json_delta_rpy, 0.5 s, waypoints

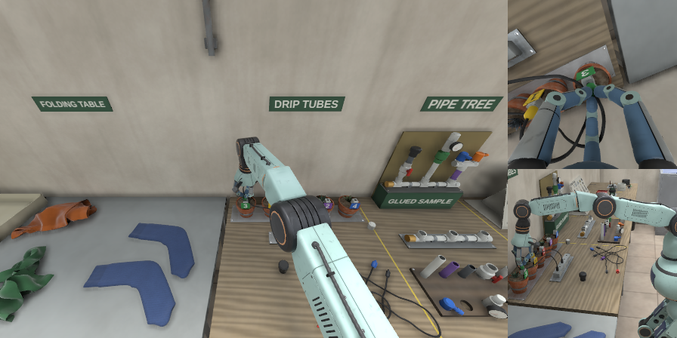R 677 248 981, 11 8 -99, 80 58 14, 6, tips 0 -9 146, 10 6 145, -10 5 146. Base. Camera 59 209 1550, 82 0 -57, 0 -100 0

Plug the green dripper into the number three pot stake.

{"arm": {"position": {"x": -3.4, "y": -2.8, "z": -11.0}, "rotation": {"roll": 0.0, "pitch": 0.3, "yaw": 0.0}, "grip": 0.00, "thumb": {"thumb_x": 0.0, "thumb_y": 4.6, "thumb_z": -2.2}, "index": {"index_x": -5.8, "index_y": -2.7, "index_z": -2.6}, "middle": {"middle_x": 8.2, "middle_y": -4.0, "middle_z": -3.7}}, "base": {"forward": 0.1, "left": 0.0, "turn_left": 0.0}}
